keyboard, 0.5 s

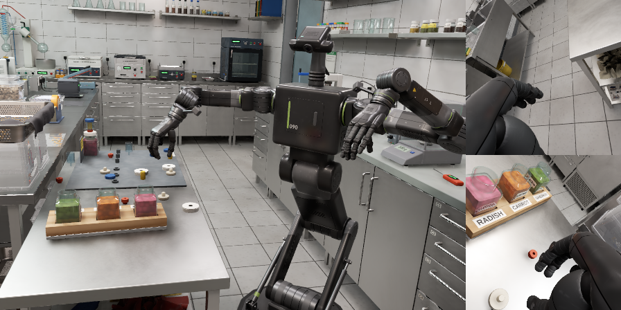R -236 412 1473, 0 100 0, -79 0 -61, 32, tips 15 23 125, 23 70 126, 6 71 126, -10 41 66, -22 39 60. L 365 280 1127, 0 100 0, 78 0 63, 96, tips 15 12 123, 21 -106 124, 4 -106 125, -13 -107 122, -28 -104 102. Base. Camera 585, 1 26 96, 100 -5 0

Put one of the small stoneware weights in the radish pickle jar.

R> d1 f86 L> a1
